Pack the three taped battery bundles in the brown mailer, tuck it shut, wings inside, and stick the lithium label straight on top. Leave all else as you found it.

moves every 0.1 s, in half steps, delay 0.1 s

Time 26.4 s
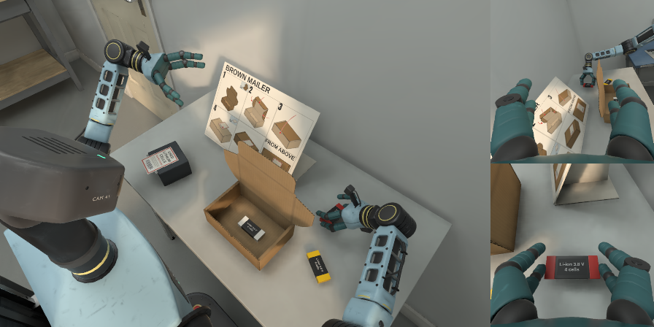C551 R557695364459571557581500558075t519454631i519545631m481549631r481451631e539658268 L454615424590515460457533416112t519566631i519434631m481434631r481566631e377656395

R566434393500540500500m500490500r500510500
R564438397500540500500r500511500
R556444408501536502500m500489500
R544456428501528502500r500511500
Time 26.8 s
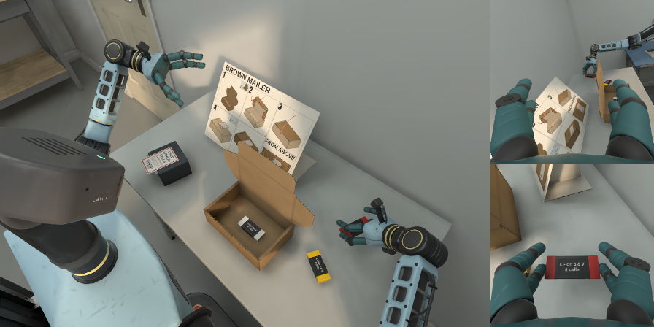C551 R569684347473571565592500538075t519454631i519545631m481549631r481451631e541656248 L454615424590516460457533416112t519566631i519434631m481434631r481566631e377656395

R530470453501518502500m500488500r500512500
R516484474m500487500
Rr500513500
hold
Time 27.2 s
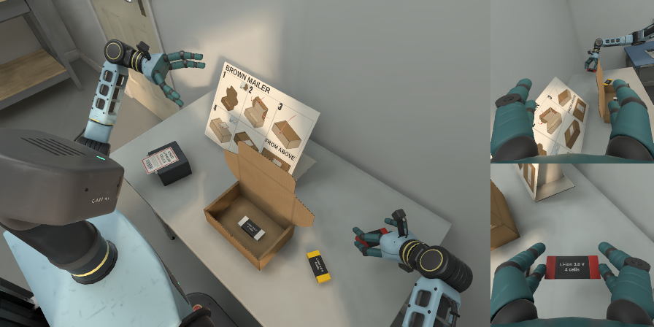C551 R575678338482571568597500526075t519454631i519545631m481548631r481452631e541653239 L454615424590516460457533416112t519566631i519434631m481434631r481566631e377656395

Rm500486500r500514500
hold
Rm500485500r500515500
hold
R497498499m500484500
Rr500516500
hold
R497498499m500483500r500517500
hold
Rm500482500r500518500
hold
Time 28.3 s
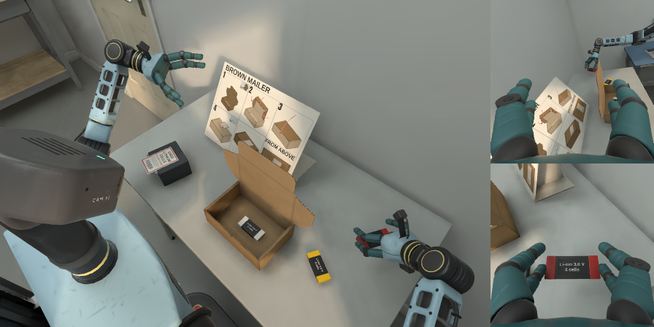C551 R575678338482571568597501526075t519454631i519545631m481548631r481452631e541652239 L454615424590516460457533416112t519566631i519434631m481434631r481566631e377656395

Rm500481500
Rr500519500
B498501500
Rm500480500r500520500 B496501500
B495502500
B494502500
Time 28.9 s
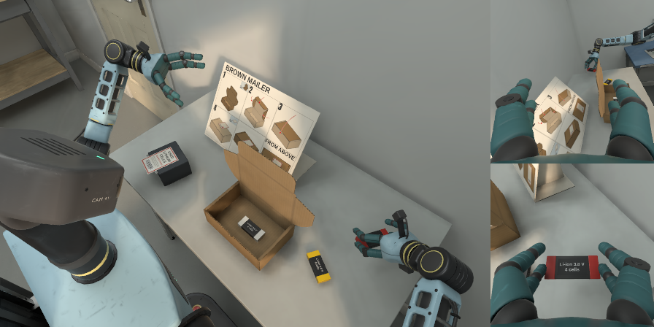C551 R574678338481571568597501526075t519454631i519545631m481548631r481452631e540652238 L454615424590516460457533416112t519566631i519434631m481434631r481566631e376656394

Rm500479500r500521500 B492503499
B491503499
Rr500522500 B491503500
Rm500478499r500522499 B491503500
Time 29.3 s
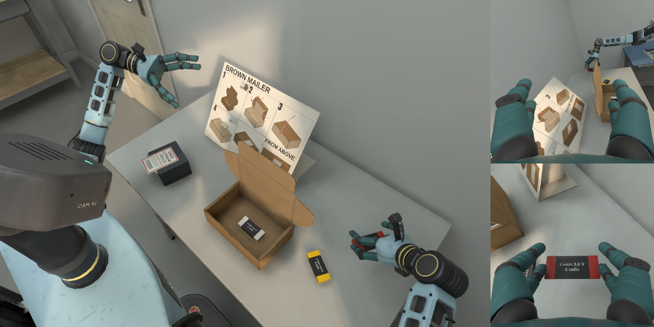C551 R571678336482571568597501525075t519454631i519545631m481548631r481452631e537652237 L451615422590516460457533416112t519566631i519434631m481434631r481566631e373656393

B491503500
Rm500477499r500523499 B491503500
B491503500
B491503499
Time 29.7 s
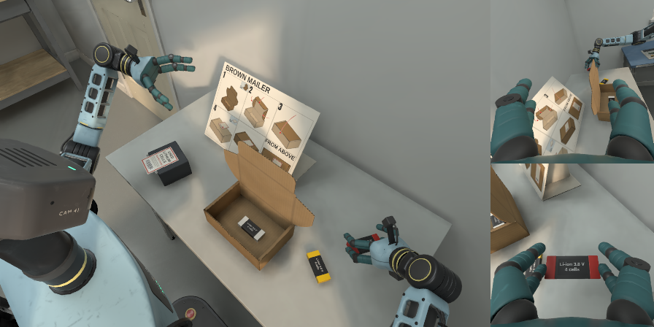C551 R567678334482571568597501525075t519454631i519545631m481548631r481452631e533652235 L447615420590516460457533416112t519566631i519434631m481434631r481566631e369656391

Rm500476499r500524499 B492503499
B494502500
Rm500475499 B495502500
Rr500525498 B496502500
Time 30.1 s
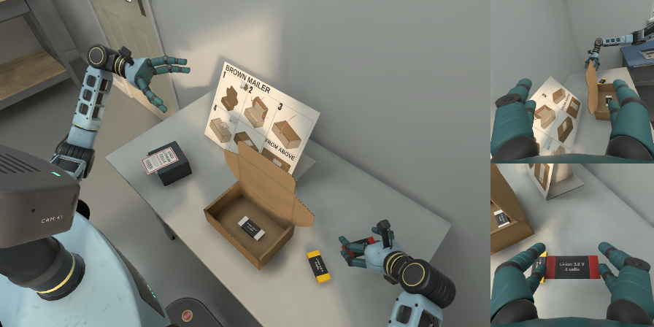C551 R564678332482571568597500525075t519454631i519545631m481548631r481452631e530652233 L444615419590516460457533416112t519566631i519434631m481434631r481566631e366656389

hold
Rm500474498
Rr500526498 B499500500
B498500500
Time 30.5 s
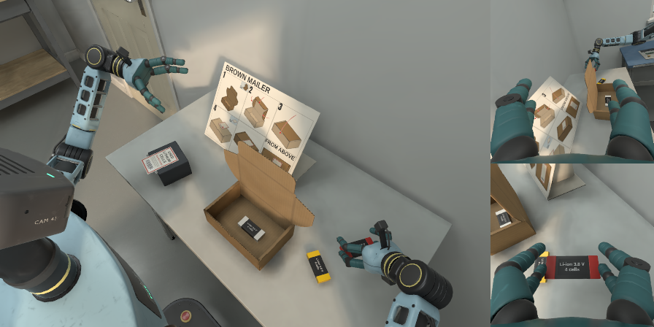C551 R563678332482571568597500525075t519454631i519545631m481548631r481452631e529652233 L443615418590516460457533416112t519566631i519434631m481434631r481566631e365656389

Rm500473498 B497501500
Rr500527498 B495502500
B494502500
Rm500472497 B493502500
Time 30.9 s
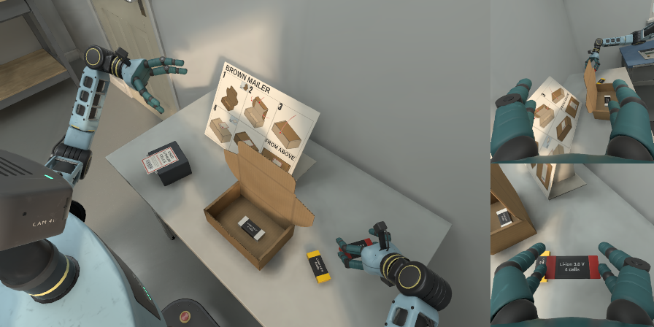C551 R562678331482571568597501525075t519454631i519545631m481548631r481452631e527652232 L442615418590516460457533416112t519566631i519434631m481434631r481566631e364656388

Rr500528497 B492503499
B492503499
Rm500472497 B491503500
Rm500471497 B491503500
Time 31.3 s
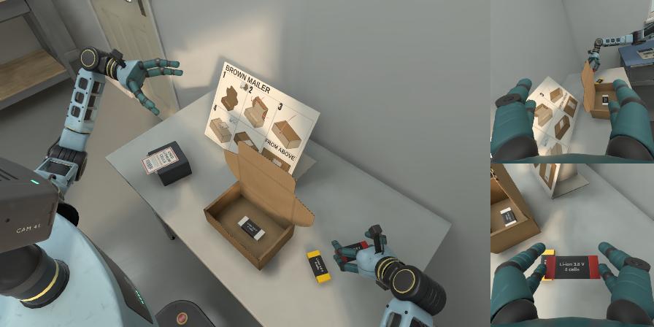C551 R559678329482571568597501525075t519454631i519545631m481548631r481452631e524652230 L439615416590516460457533416112t519566631i519434631m481434631r481566631e361656387

Rr500529497 B490503500
B490503500
Rm500470497 B490504499
Rr500530497 B491504499
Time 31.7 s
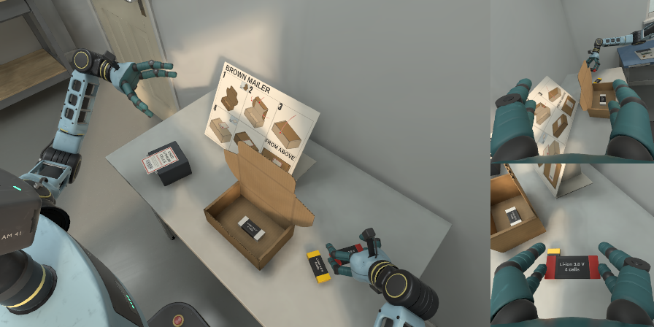C551 R555678327482571568597501525075t519454631i519545631m481548631r481452631e520652228 L435615414590516460457533416112t519566631i519434631m481434631r481566631e357656385

B492503500
Rm500469496r500530496 B492502500
Rr500531496 B493502500
B494502500
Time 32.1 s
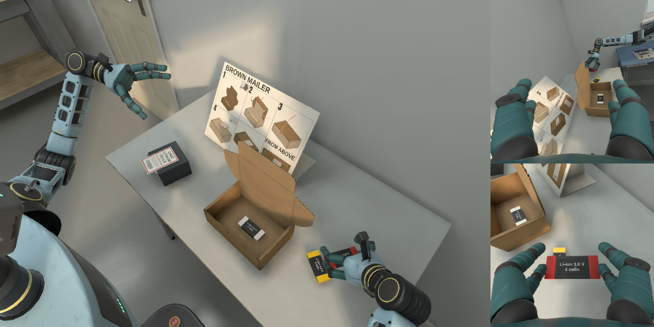C551 R551678325482571568597501525075t519454631i519545631m481548631r481452631e516652226 L431615412590516460457533416112t519566631i519434631m481434631r481566631e353656383

B495502500
Rm500468496 B496502500
Rr500532496 B497501500
hold
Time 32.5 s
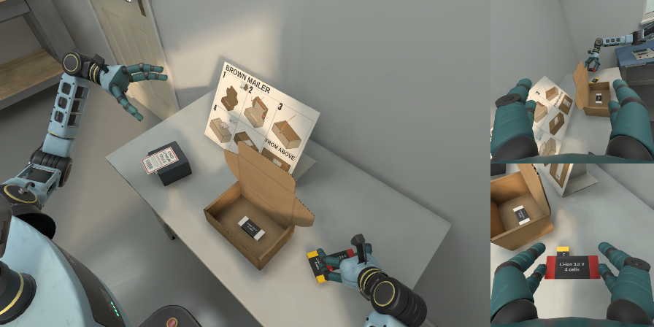C551 R549678324482571568597501525075t519454631i519545631m481548631r481452631e514652225 L429615411590516460457533416112t519566631i519434631m481434631r481566631e351656382

Rm500467496 B499500500
Rr500533496 B498501499
B496502499
B494502500
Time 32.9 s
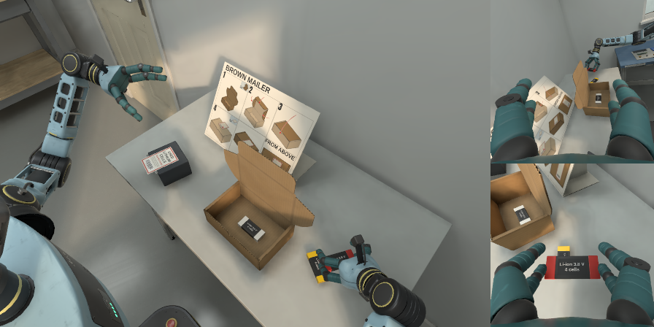C551 R548678324482571568597501525075t519454631i519545631m481548631r481452631e513652225 L429615411590516460457533416112t519566631i519434631m481434631r481566631e351656382

Rm500466495r500534495 B493502500
B492503500
B491503500
B491503500
